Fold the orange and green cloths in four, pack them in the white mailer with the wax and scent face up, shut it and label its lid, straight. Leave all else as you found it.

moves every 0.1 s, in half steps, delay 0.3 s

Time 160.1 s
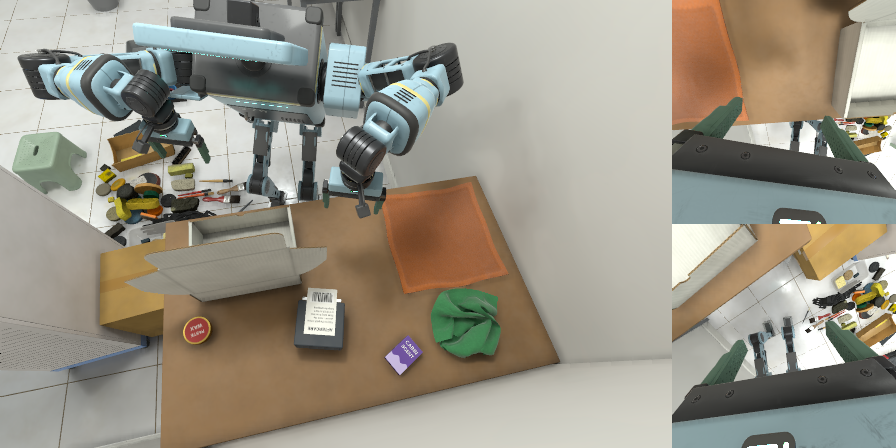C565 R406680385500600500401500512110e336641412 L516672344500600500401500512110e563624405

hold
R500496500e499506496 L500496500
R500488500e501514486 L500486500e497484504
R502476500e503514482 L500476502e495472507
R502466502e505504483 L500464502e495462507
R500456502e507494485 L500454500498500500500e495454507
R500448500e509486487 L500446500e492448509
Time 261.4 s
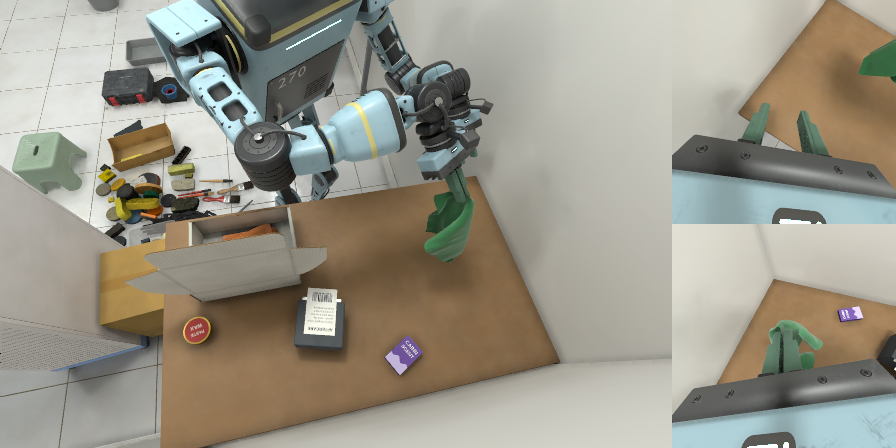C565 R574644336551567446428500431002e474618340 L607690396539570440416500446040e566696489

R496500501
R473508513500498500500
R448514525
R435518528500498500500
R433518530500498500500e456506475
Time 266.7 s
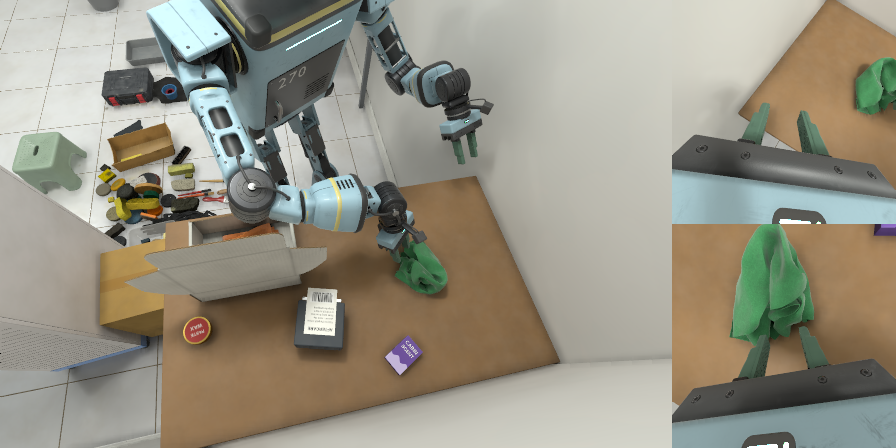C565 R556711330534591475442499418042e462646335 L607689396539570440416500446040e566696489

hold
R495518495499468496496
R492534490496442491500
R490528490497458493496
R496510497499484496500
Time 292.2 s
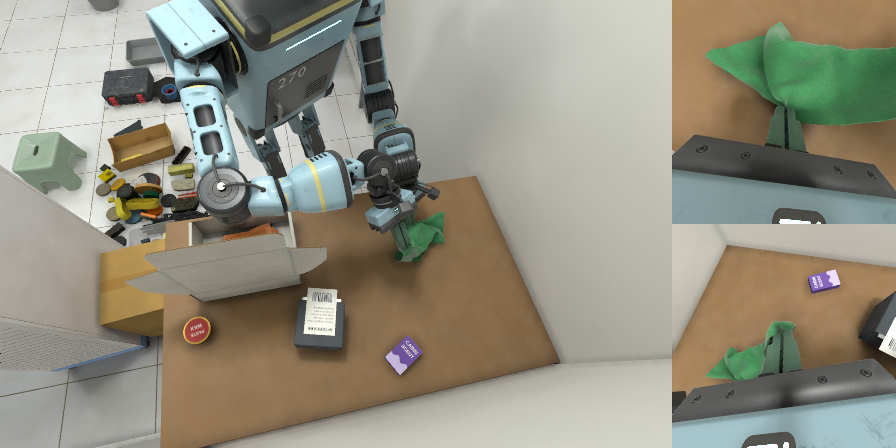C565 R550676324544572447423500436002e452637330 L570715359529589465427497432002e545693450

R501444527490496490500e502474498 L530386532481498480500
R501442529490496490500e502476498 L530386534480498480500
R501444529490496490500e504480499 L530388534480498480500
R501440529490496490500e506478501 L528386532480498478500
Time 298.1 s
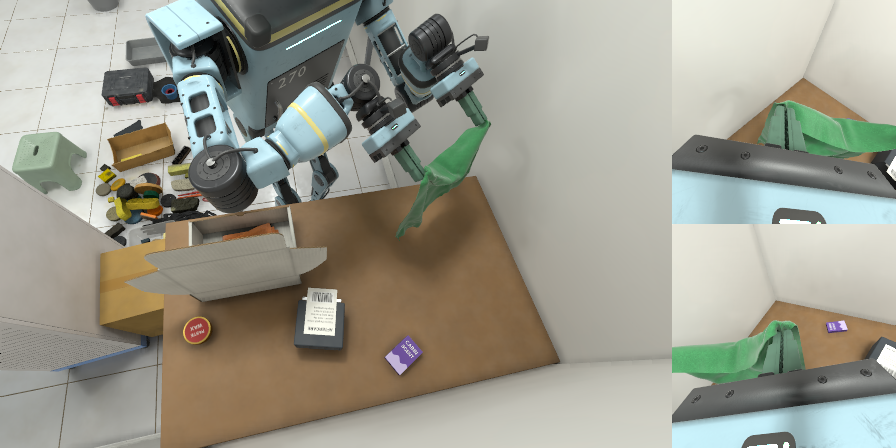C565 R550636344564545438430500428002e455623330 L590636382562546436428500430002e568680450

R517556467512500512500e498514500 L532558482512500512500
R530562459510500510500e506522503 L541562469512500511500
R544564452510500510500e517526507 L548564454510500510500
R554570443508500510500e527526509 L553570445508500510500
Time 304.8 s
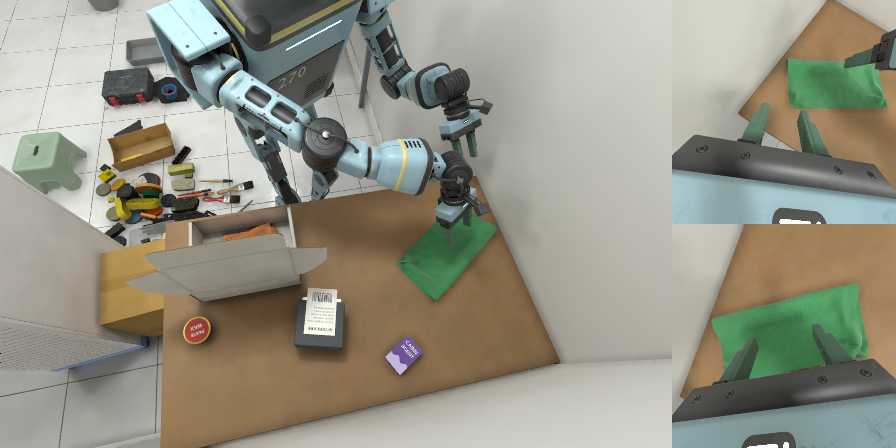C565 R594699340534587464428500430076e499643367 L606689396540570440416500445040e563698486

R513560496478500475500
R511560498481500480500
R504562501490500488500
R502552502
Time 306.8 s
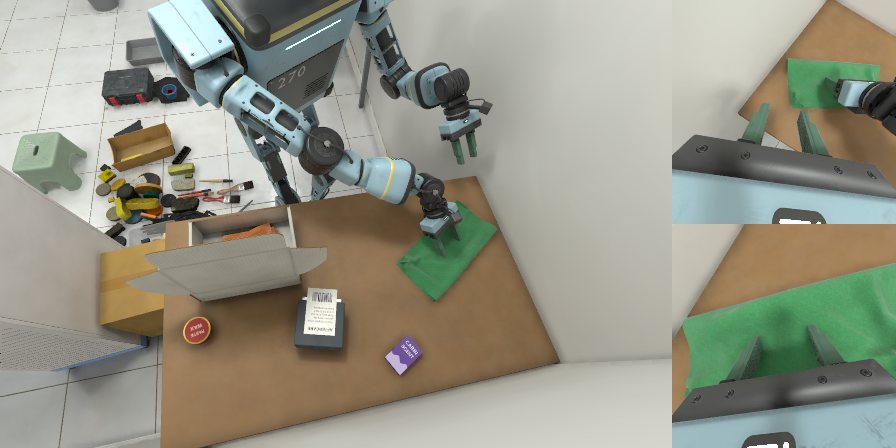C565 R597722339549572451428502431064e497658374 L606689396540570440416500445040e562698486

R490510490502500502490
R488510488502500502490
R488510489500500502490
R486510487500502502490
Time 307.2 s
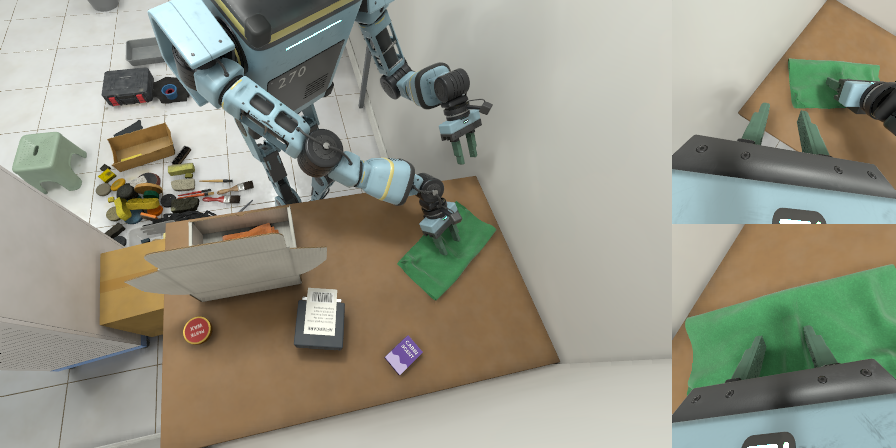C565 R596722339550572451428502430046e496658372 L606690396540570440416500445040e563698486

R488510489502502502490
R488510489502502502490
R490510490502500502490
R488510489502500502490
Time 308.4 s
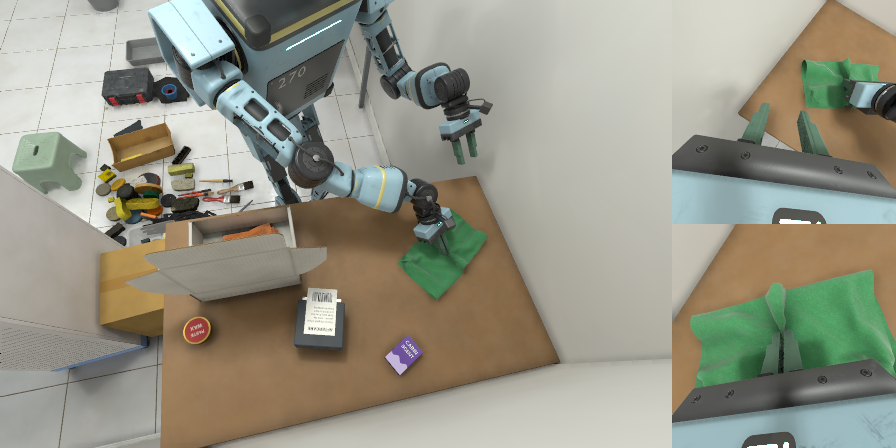C565 R591721335550572451428502430003e491659364 L607689396540570440416500445040e563698486

hold
hold
hold
hold
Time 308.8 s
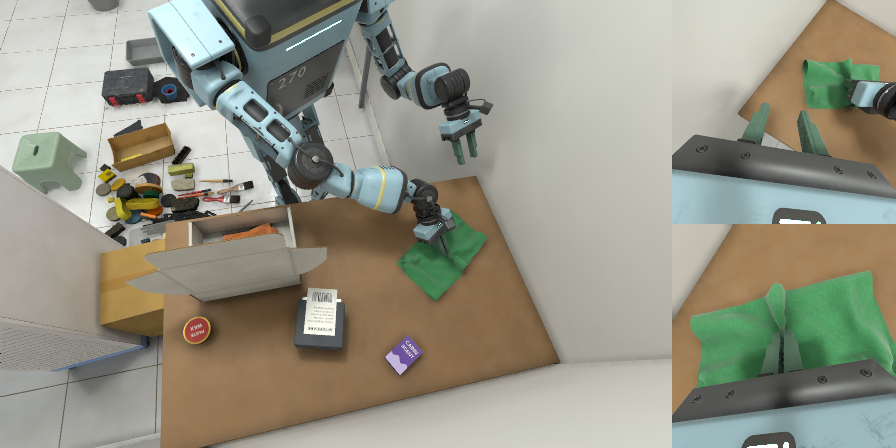C565 R591721334549572451428502431003e491659364 L607689396540570440416500445040e563698486

R500492500
R500480500
R500466500502500502500
R500456500503500505500
R500442498505500507500e501462482
R502430500506500509500
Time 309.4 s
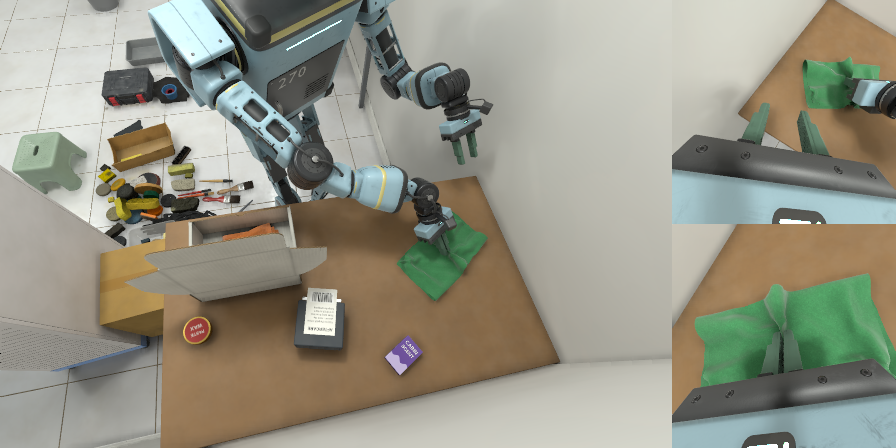C565 R591718334549572451428502431003e490657362 L607689396540570440416500445040e563698486

R502424500506500509500
R502432502506498509500
R500456500
R500486500502500502500
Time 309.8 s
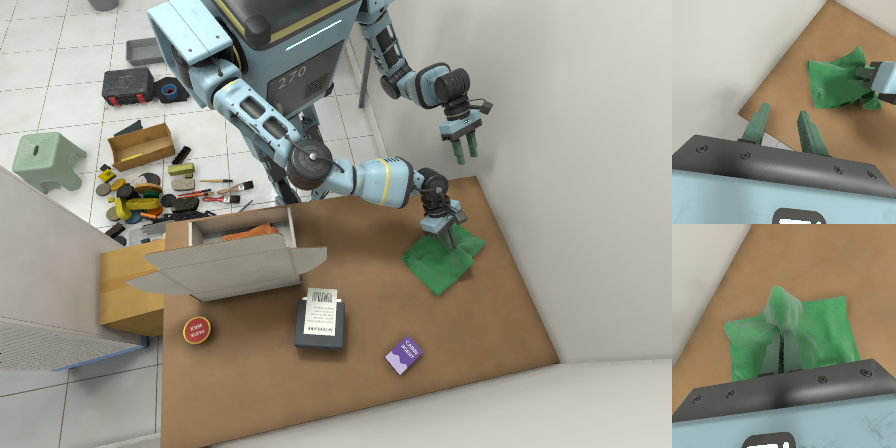C565 R592704334545577454428501431003e491648359 L607689396540570440416500445040e563698486

hold
hold
hold
hold
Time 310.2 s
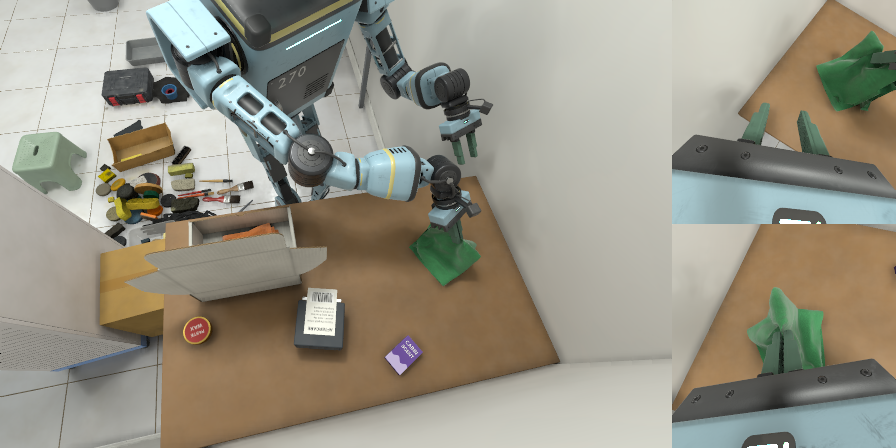C565 R592697334543579456428500430003e492645358 L607689396540570440416500445040e563698486

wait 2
R492448498500504500500
R482398497500506500500e485448464
R467380494500508500500e472438456
R449396492502508500500e462450452
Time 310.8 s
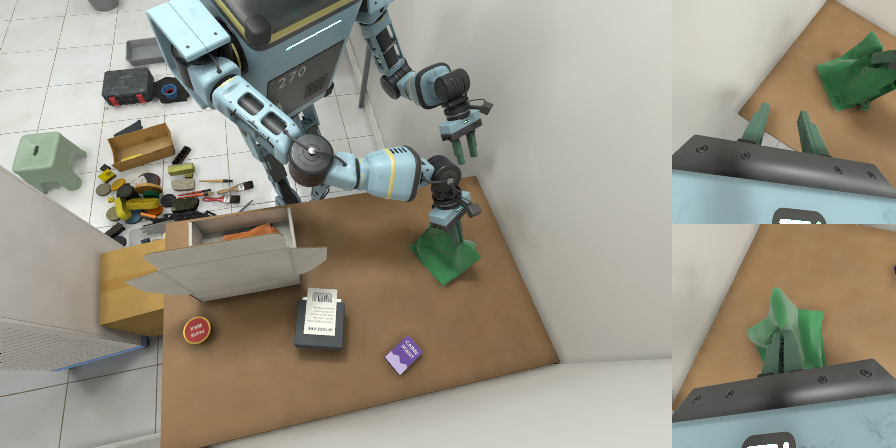C565 R591696334542579456428500430003e491644357 L607689396540570440416500445040e563698486

R429400490500512500500e448456445
R407412488500514500500e436460441
R394422488502516500500
R390432489504516503500
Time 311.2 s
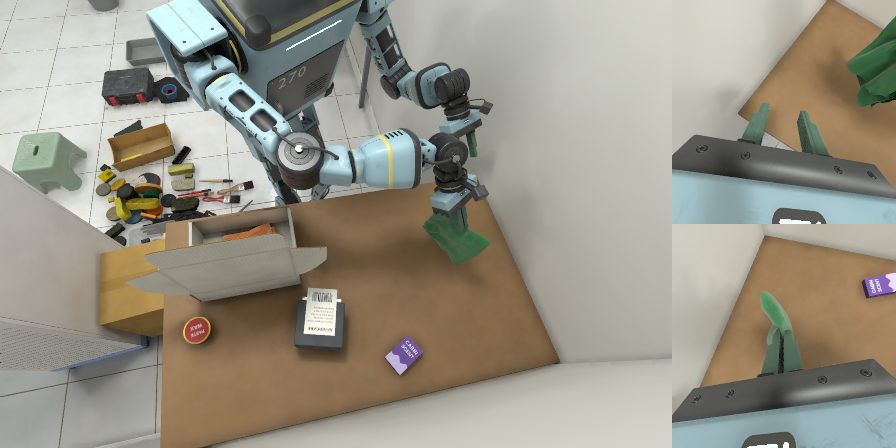C565 R583672333540579454424500434003e483632346 L607689396540569440416500445040e563698486

R385450494505516505500
R380462497507518505500
R374474500511520504500e417488464
R369484501513520505500e410486468
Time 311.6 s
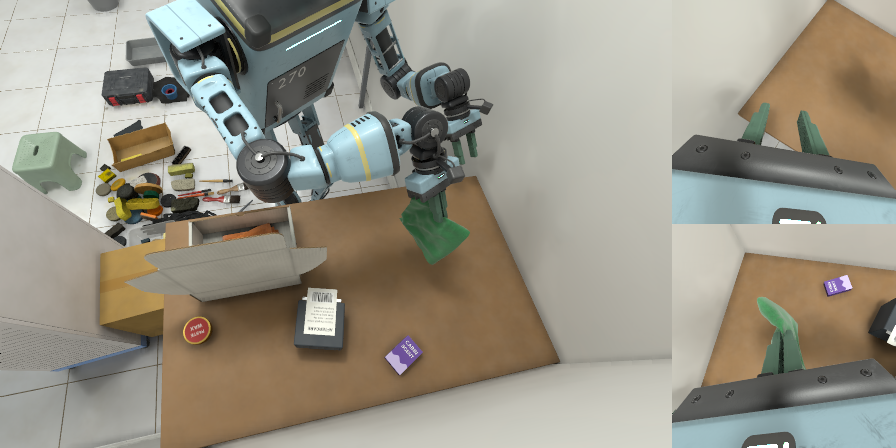C565 R557655331534580450417500444003e467627335 L607689396540570440416500445040e563698486

R367490503513520507500e403472473
R367490503513520507500e396456480
R367492505513520507500e390450487
R367490505513520507500e389462495
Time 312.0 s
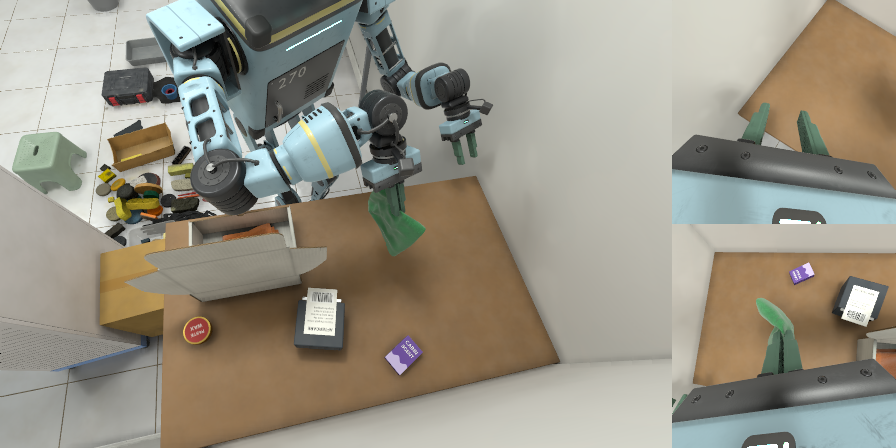C565 R533651331526584452411502454003e447623328 L607689396540569440416500445040e563698486

R371494503513520507500e396482502
R378494501513518507500 L500498500
R385500496513514507500
R390504491511512504500
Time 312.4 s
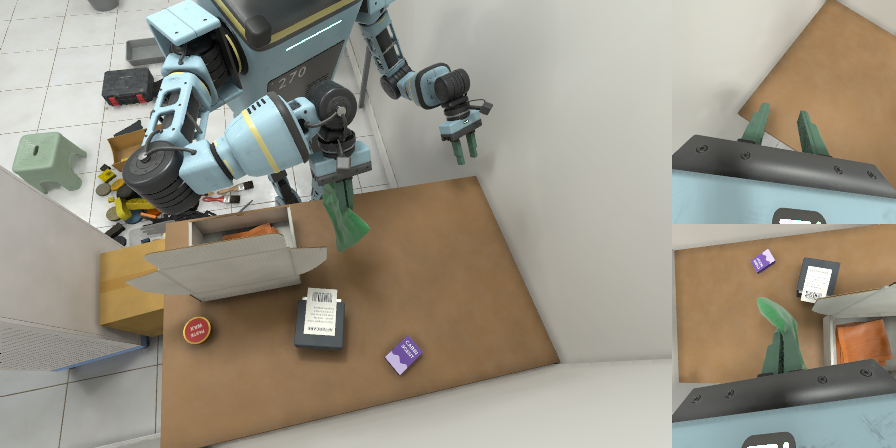C565 R505649332516589457406501467003e424616326 L607689396540570440416500445040e563698486

R397510486510510502500
R407516484510508502500
R427528486507506503500
R447544490507504503500
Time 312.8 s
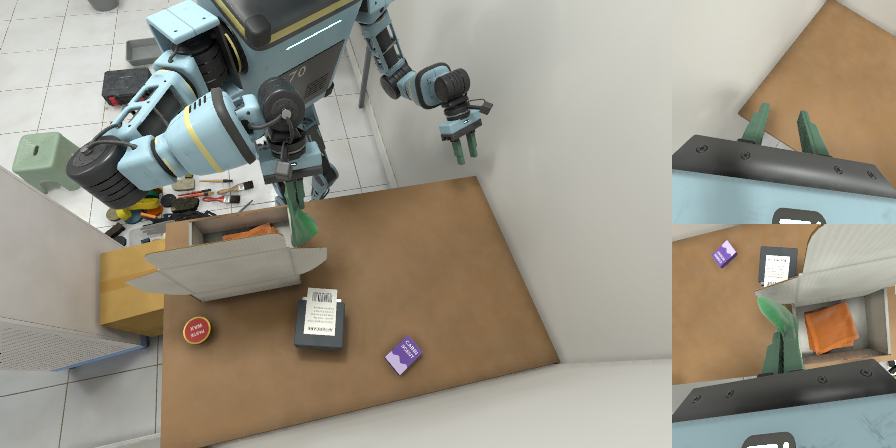C565 R478649331509593464403500477003e401618331 L607689396540570440416500445040e562698486

R467560494507502503500
R482566497508500502500
R492544498506500501500
R498516500
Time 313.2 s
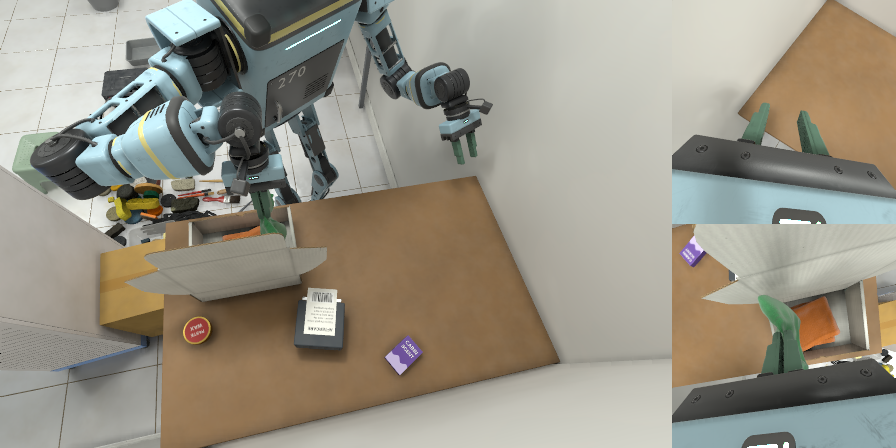C565 R466656328506595468402500480003e388623337 L607689396540570440416500445040e562698486

hold
hold
hold
hold
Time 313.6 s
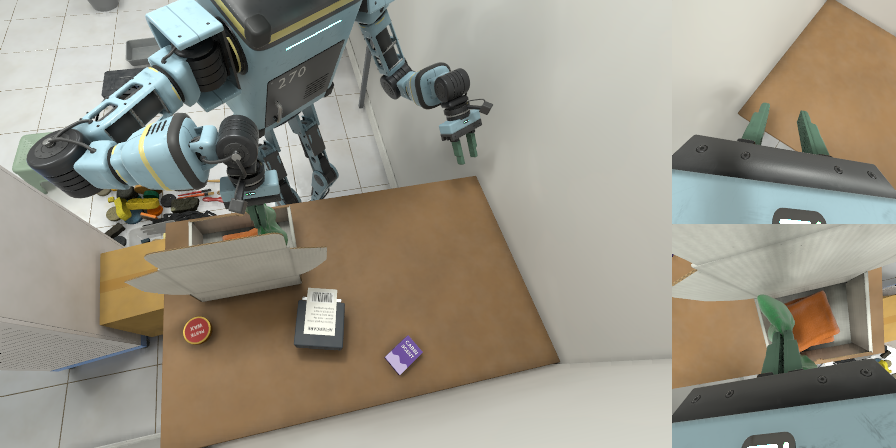C565 R464664328505596472402500480003e386624337 L607689396540570440416500445040e563698486

hold
hold
hold
hold
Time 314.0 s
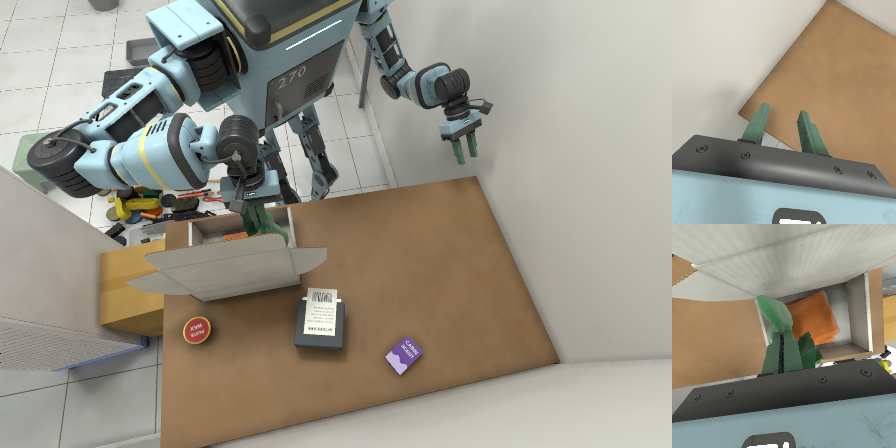C565 R464664328505596472402500480003e386624337 L607689396540570440416500445040e563698486

hold
hold
hold
hold
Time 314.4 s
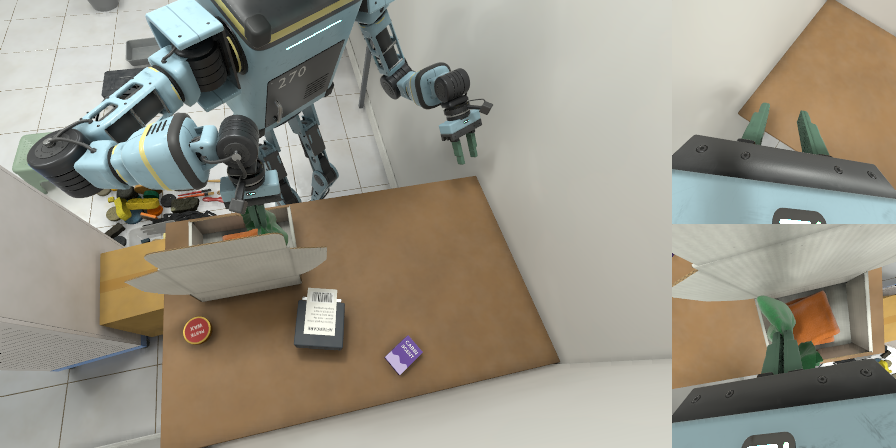C565 R464664328505596472402500480003e386624337 L607689396540570440416500445040e563698486

hold
hold
hold
hold
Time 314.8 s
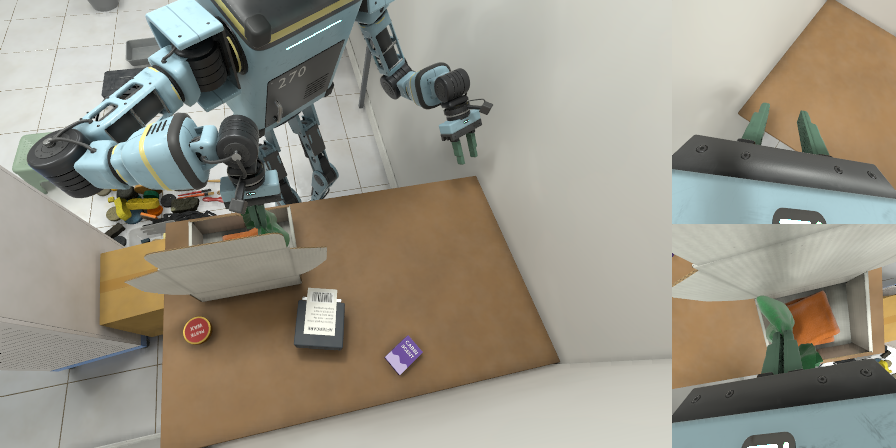C565 R464664328505596472402500480003e386624337 L607689396540570440416500445040e563698486

hold
hold
hold
hold
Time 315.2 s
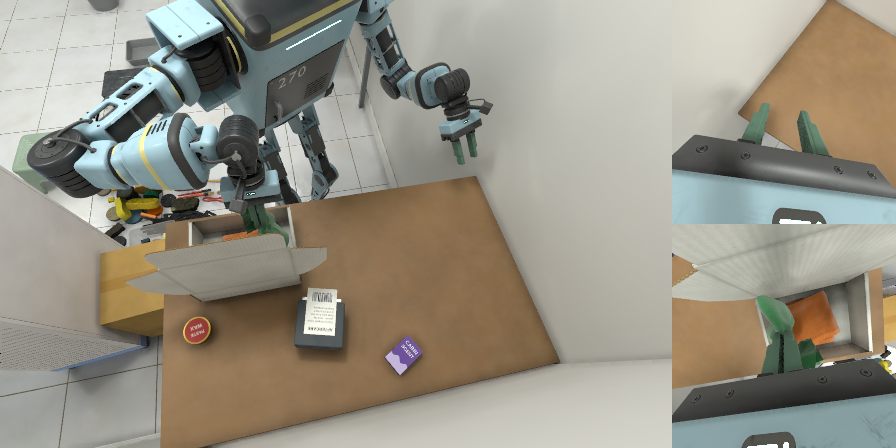C565 R464664328505596472402500480003e386624337 L607689396540570440416500445040e563698486

hold
hold
hold
hold
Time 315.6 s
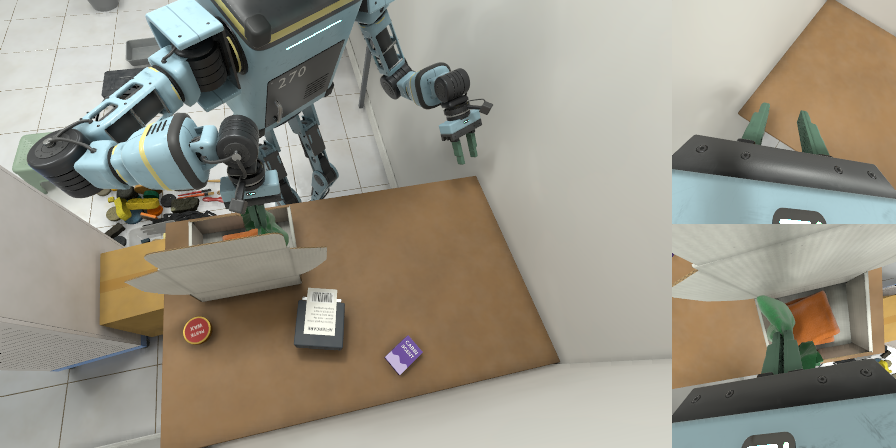C565 R464664328505596472402500480003e386624337 L607689396540570440416500445040e563698486

hold
hold
hold
hold
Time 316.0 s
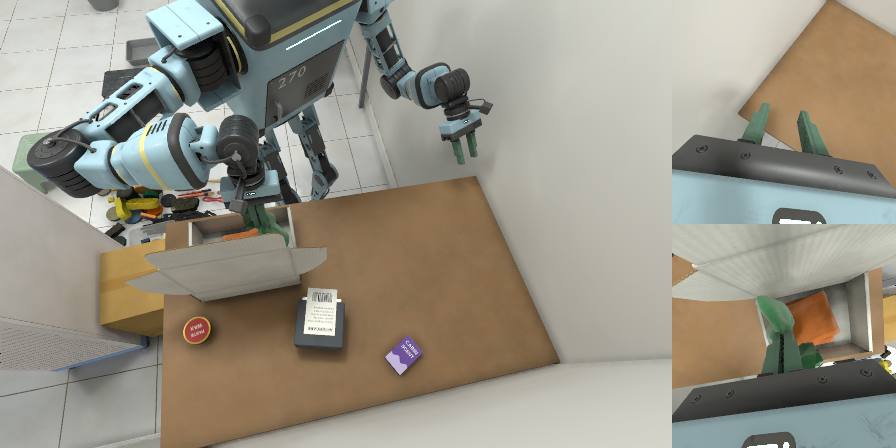C565 R464664328505596472402500480003e386624337 L607689396540570440416500445040e563698486

hold
hold
hold
hold
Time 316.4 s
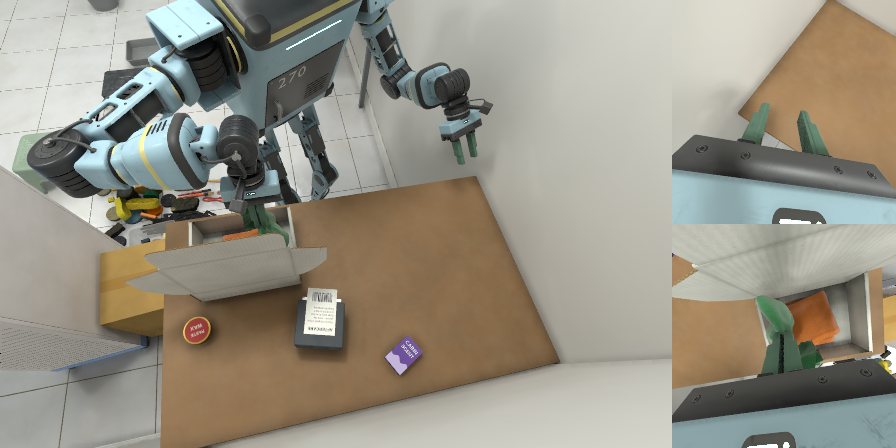C565 R464664328505596472402500480003e386624337 L607689396540570440416500445040e563698486

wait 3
R502500500 B500500499
R504500501 B501500498
R504500499 B501500497
R506500499500498500500 B501501496
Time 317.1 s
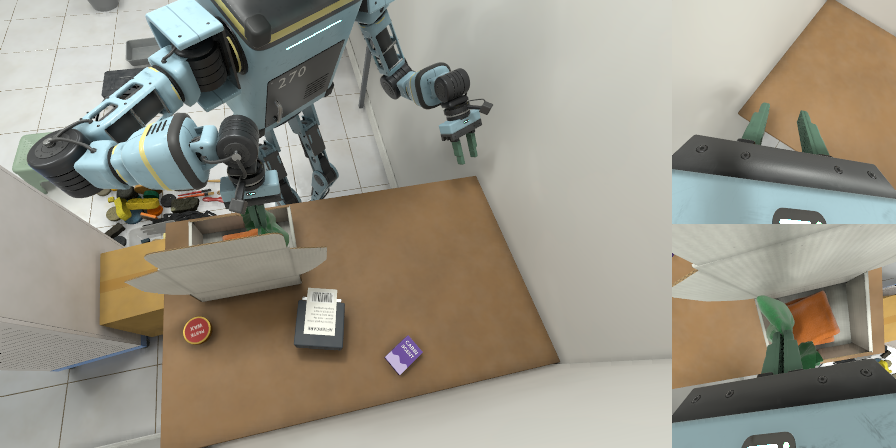C565 R465664328505596472402500480003e386624337 L606689395540570440416500445040e563698486

R508500500 B501501495
R510500502500498500500 B501501494
R510500500500498500500 B501501493
R510500500500496500500 B501501491
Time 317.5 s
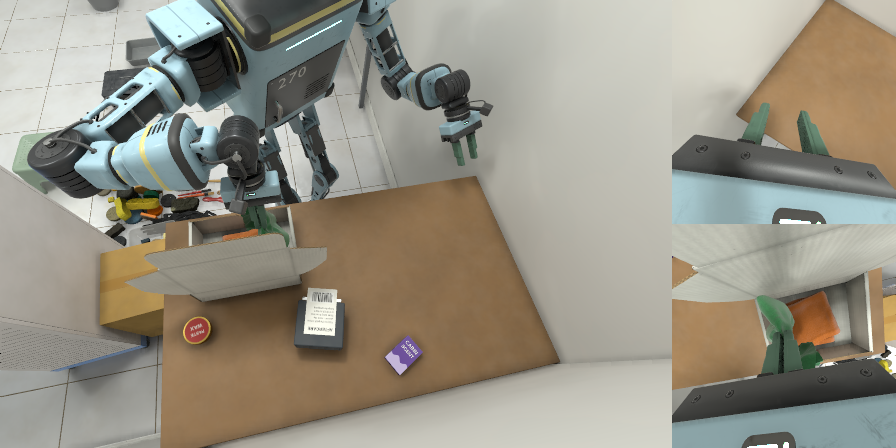C565 R465664328505596472402500480003e386624338 L606689394539570440416501446040e563698484

R514500501500496500500 B501501490
R516500501500496500500 B501501489
R518500501500496500500 B502501489
R518500500500496500500 B502501487
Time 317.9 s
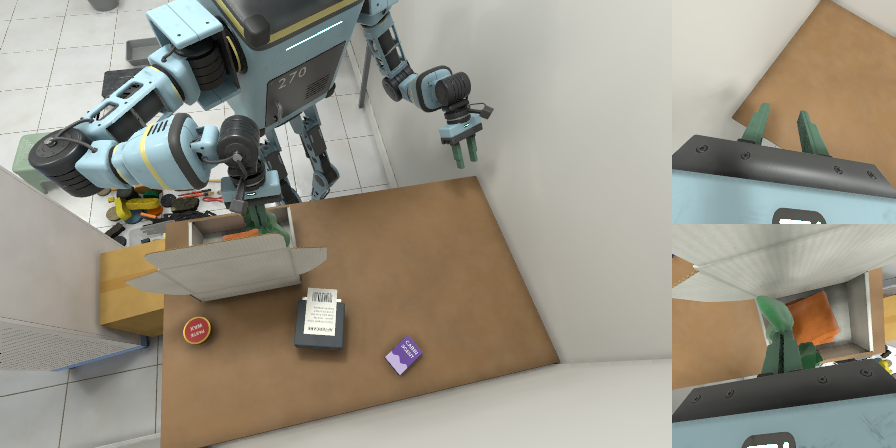C565 R465664328505596472402500480003e386624338 L605689390537570439414500448040e565698482

R520500500500494500500e516492491 B502501486
R520500500500494500500 B503502485
R522498502500494500500 B503502485
R526500501500494500500 B503502484
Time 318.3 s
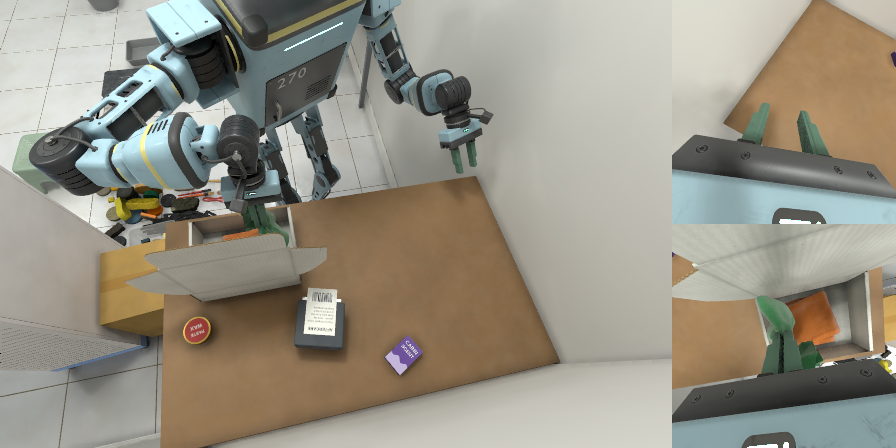C565 R465664328505596472402499480003e386624339 L603690385535570437412501452040e566698478

R526502501500494500500 B502502482
R524500501500492500500 B503502481
R526500501500492500500 B503502481
R529500499500492500500 B503502480
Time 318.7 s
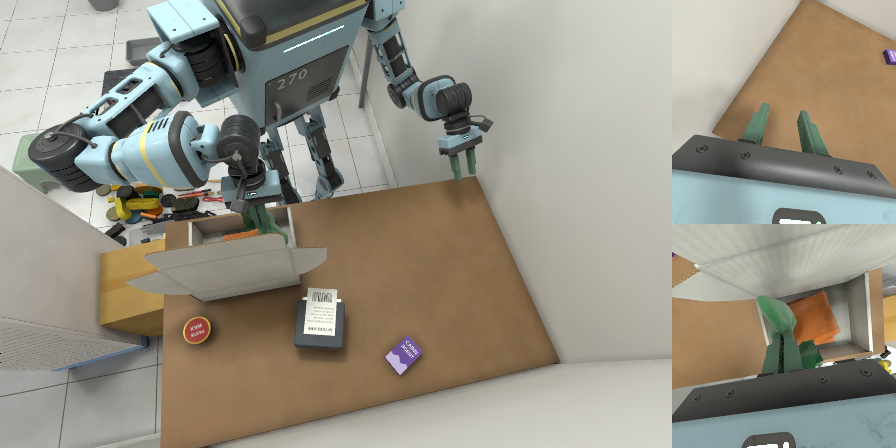C565 R465664328505596472402500480003e386623340 L601689378532570436410500456040e569698473

R530502502500492500500 B503502480
R530500502500492500500 B503502479
R530500502500492500500 B503502478
R531500500500492500500 B504502477
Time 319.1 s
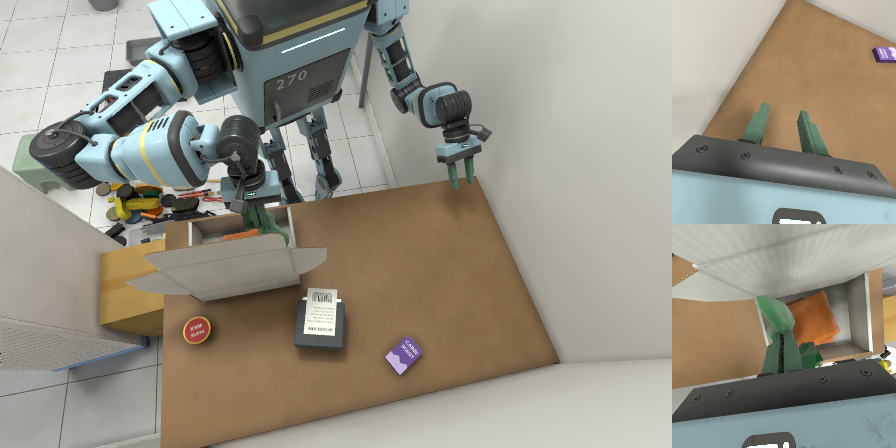C565 R465664328505596472402499480003e386623342 L598689370528570434408501461040e571698466

R533500500500492498500 B504503477
R535500501500492498500 B504503477
R534498503500490500500 B504503477
R535498501500490500500 B504502476
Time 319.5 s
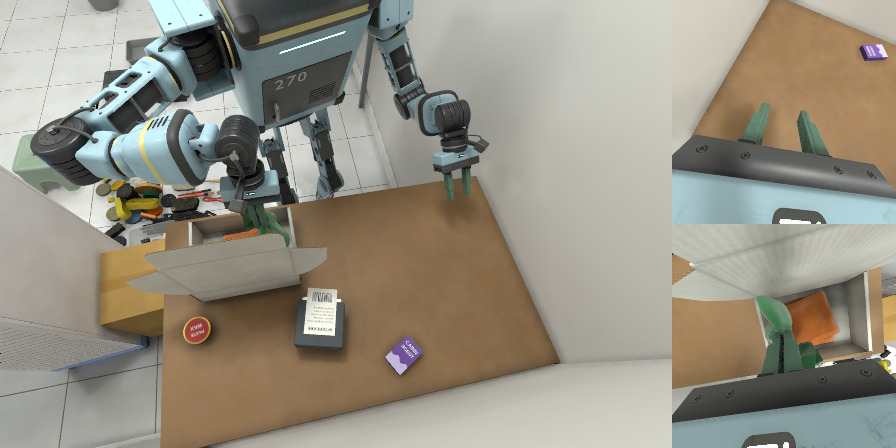C565 R464664328505596472402500480003e385623345 L593689362524570432406501467040e573698459

R535500501500492500500 B503502476
R536500501500490500500 B504503475
R536500503498490500500 B504503475
R536500501500490500500e529492487 B504503474
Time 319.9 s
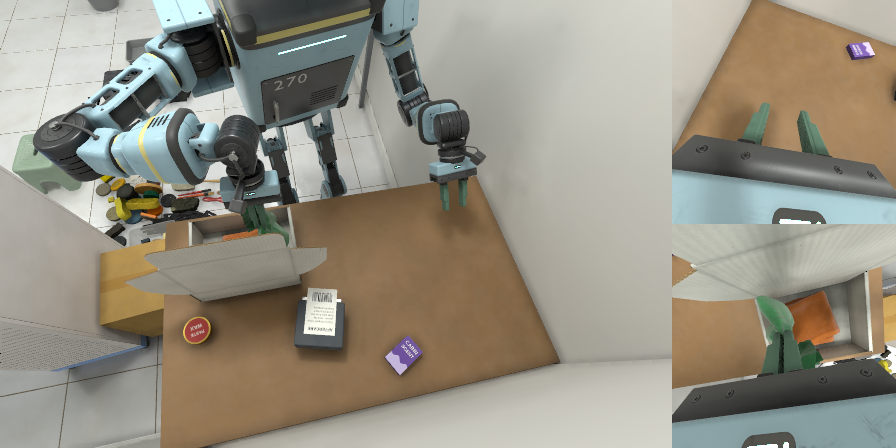C565 R464664328506596472402500480003e385623347 L588689353519570431403500474040e575698451

R536502501500490500500 B504503475
R535500501500490500500 B504502475
R535500501500492500500 B504502475
R536500501500490500500 B504503475
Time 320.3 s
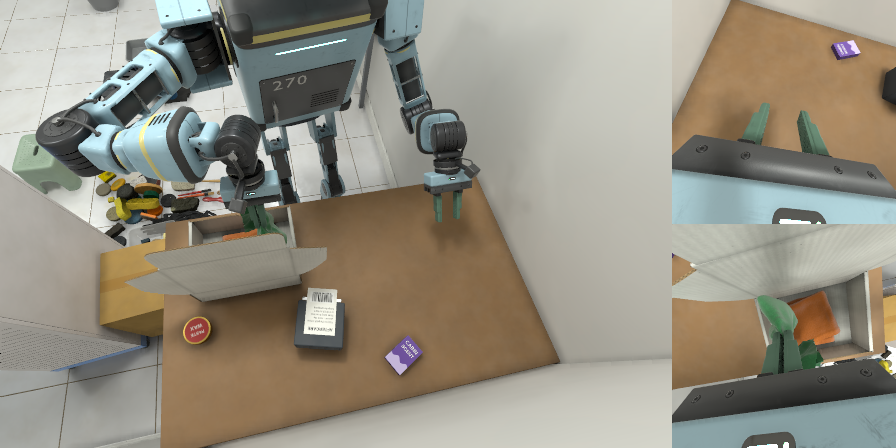C565 R464664328505596472402500480003e385623350 L582689343514570430402500481040e576698442

R536500501500490500500 B504503475
R536500503500490500500 B504503475
R534498503500492500500 B504503475
R535500501500492500500 B504502476
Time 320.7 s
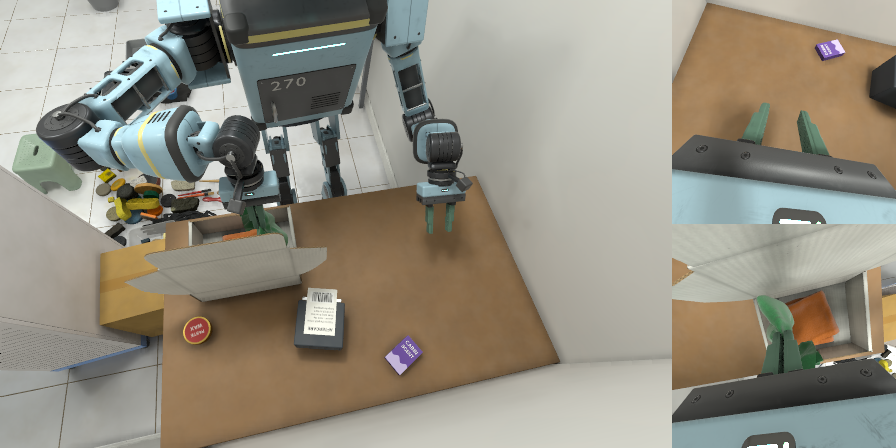C565 R464664328505596472402500480003e386623352 L574689334508570429401501490040e576698434

R535500501500490500500 B504502476
R533500500500490500500 B503502477
R533500500500492498500 B503503477
R532500502500492500500 B504503477
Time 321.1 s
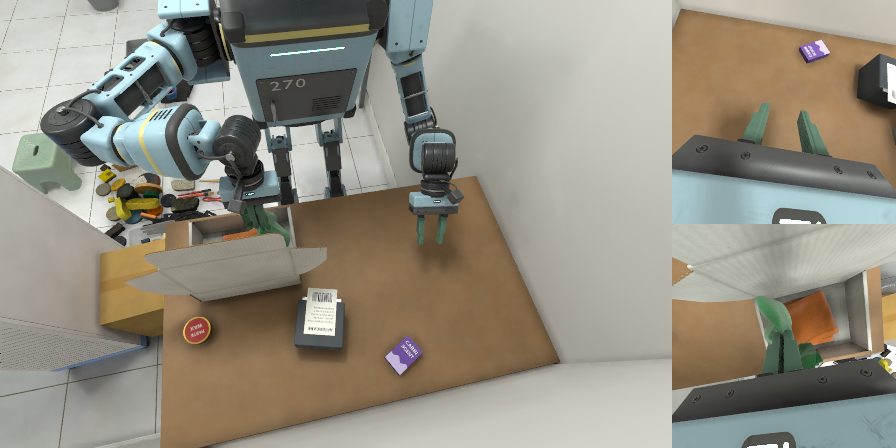C565 R464664328505596472402499481003e386623355 L567689327503570428400500496040e576698425

R532500502500492500500 B504502478
R531500500500492500500e522492490 B503502478
R529500499500492500500 B503502479
R528498501498492500500 B503502480
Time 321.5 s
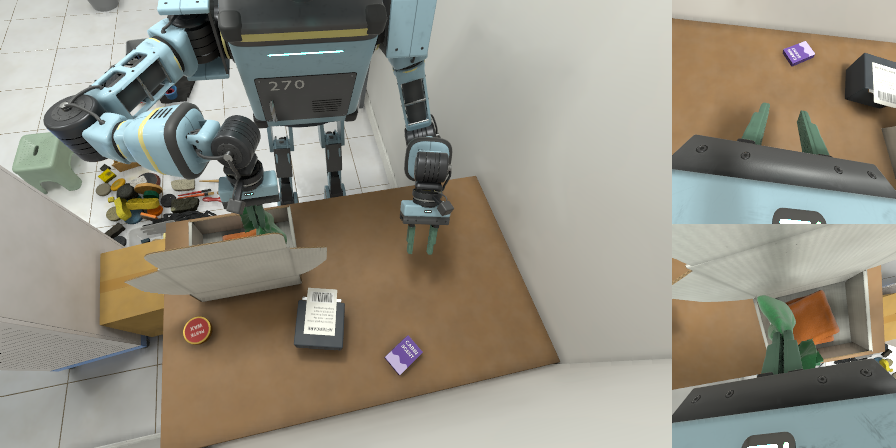C565 R464664328505596472402500481003e386623358 L559689319497570428400500504040e575698418

R528500501500492500500 B503502481
R526502501500492500500 B503502482
R526500501500494500500 B503502482
R524500501500494500500 B503502483
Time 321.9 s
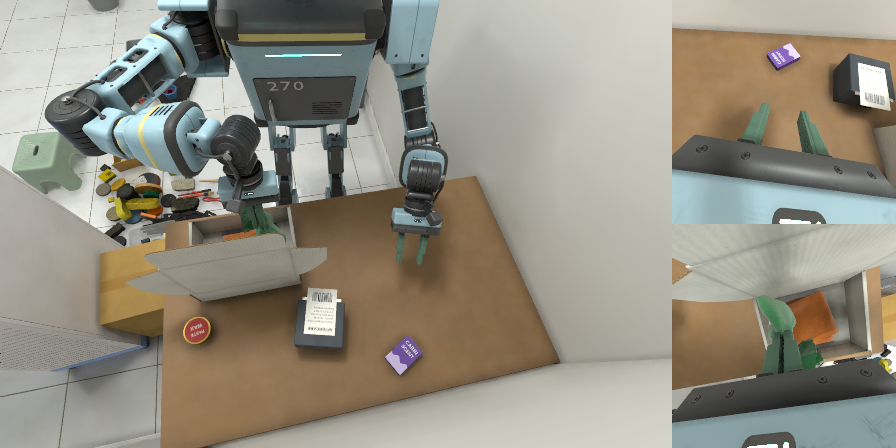C565 R464664328505596471402500481003e386622360 L552689313493570429401501510040e574699411

R522500500500494500500 B502502484
R520500500500494500500 B502502485
R520500502500494500500 B502502486
R518498501500496500500 B502501487
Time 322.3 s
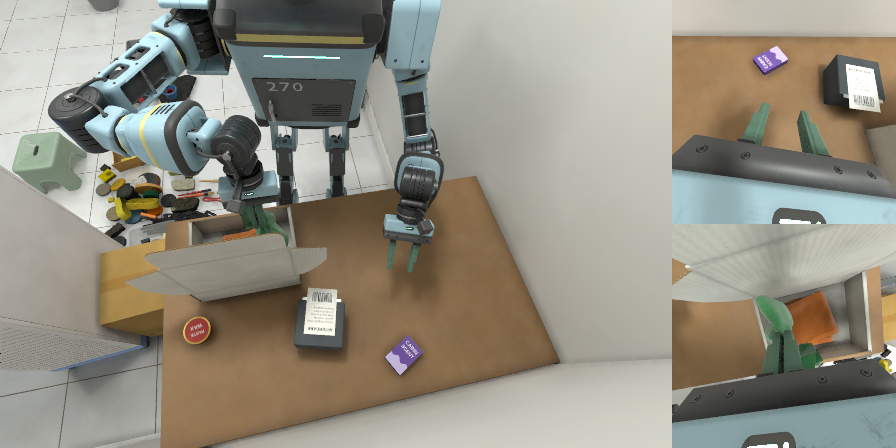C565 R464664328505596472402500481003e387622362 L545689309489570429401501515040e573699405

R516500499500496500500 B502501488
R515500499500496500500 B502501489
R514500501500496500500 B502501490
R514500501 B502501491
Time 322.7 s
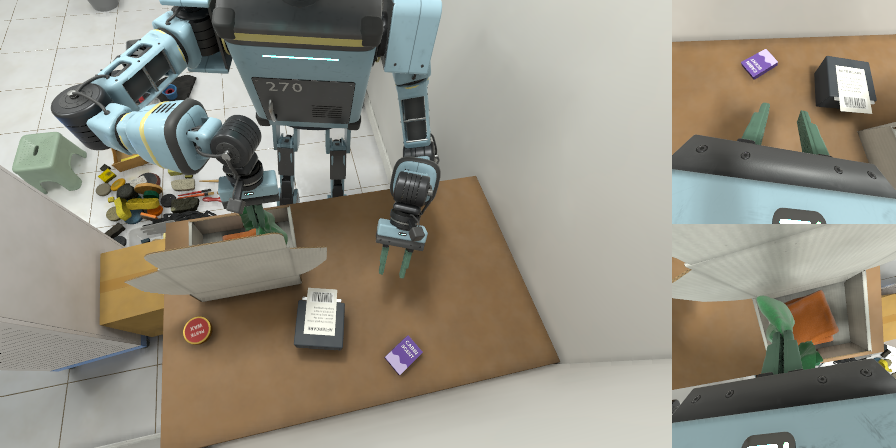C565 R464664328505596472402500481003e387622364 L540689306487570429402500519040e572699401

R510500500500498500500 B501501492
R508500500500498500500 B501501493
R508500502500498500500 B501501494
R506500501500498500500 B501501496
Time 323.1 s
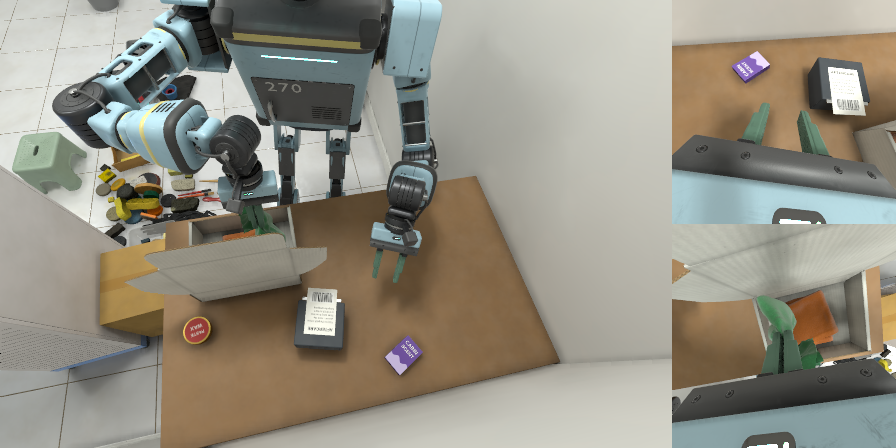C565 R463664328505596472402500481003e388622365 L537689303485570430402500522040e571699398

R504500499 B500500497
hold
B500500499
hold
